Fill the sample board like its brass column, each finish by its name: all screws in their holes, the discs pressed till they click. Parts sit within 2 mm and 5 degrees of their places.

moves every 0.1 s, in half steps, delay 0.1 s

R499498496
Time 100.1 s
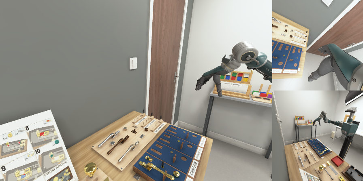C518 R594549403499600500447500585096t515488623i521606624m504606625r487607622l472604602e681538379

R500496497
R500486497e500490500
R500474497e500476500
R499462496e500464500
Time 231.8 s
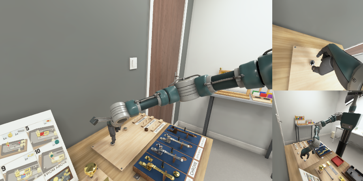C518 R469613388500600500462500592022t515521625i515573626m506543574r490540566l479539559e558543383

R500526497
R502516496
R502504496
hold
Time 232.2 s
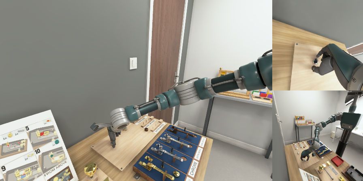C518 R469618387500600500462500592022t515521625i515573626m506543574r490540566l479539559e558545381

Rt500506500i500496500
Rt500508500i500494500
Ri500494500
Rt500506500i500494500
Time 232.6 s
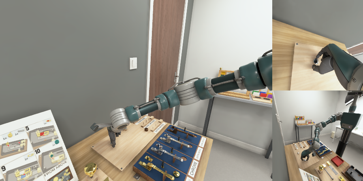C518 R469618388500600500462500592013t515528625i515568626m507543574r490540566l479539559e558545381

Rt499505500i500494500
Rt499506500i500494500
Rt500504499i500496499
Rt501508497i501492497m500500498r500500498l500500499
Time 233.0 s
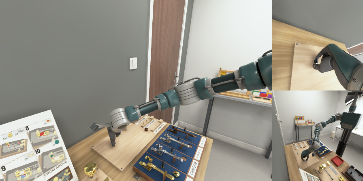C518 R469617388500600500462500592009t515530626i515565626m507543574r490540566l479539559e558545381

Rt502512496i502488496m500500497r500500497l501500497
Rt502513496m500500497
Rt501513496i502488497m500500497r500500497l501501497
Rm500500497r500500497l501501497
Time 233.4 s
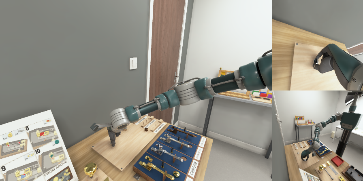C518 R469618388500600500462500592008t515531625i515564626m507544571r490540563l479539556e558545381

Rm500500497
Rm500500497r500500497l500500498
hold
R500496497m500500497r500501497l500500498
R500484497
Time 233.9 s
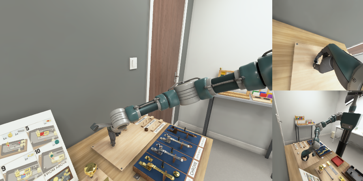C518 R469618388500600500462500592008t515531624i515565626m507544567r490540559l479540553e558545381

R503468497i502487496m500500497l500501498
R512450495
R524438491m500501498r499501499l500501499
R550440482e534476542
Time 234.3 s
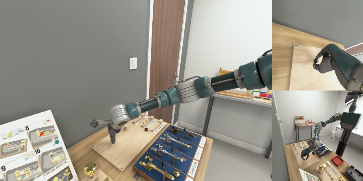C518 R470610387500600500462500592008t515531624i515564626m507544564r490541557l478541551e560542386

R576450476e553480549
R597472470r500502499l500501500e564492546
R606488465e569502540
R607498464e568506532
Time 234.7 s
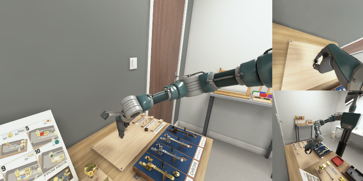C518 R487601382499600500462499592008t515531624i516564626m507545563r490543556l478542551e573540395

R606500465e567504528
R609502465e567502525
R609502465e566502521
R609502465e564502518
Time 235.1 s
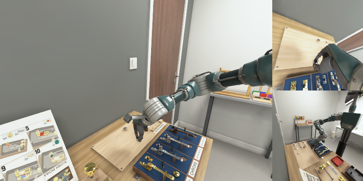C518 R509601375499600500462499592008t515531624i516564626m507545563r490543556l478542551e587540401

R607502464e564502515
R607502464e561500512
R606502465e562498509
R604500466e560498507
